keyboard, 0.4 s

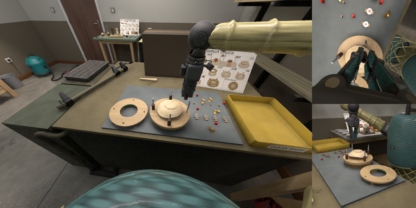R 152 307 408, 0 100 0, -14 0 -99, 14. Camera 518, 0 69 73, 100 0 0

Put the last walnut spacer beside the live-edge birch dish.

> d25 f11 s4 x5
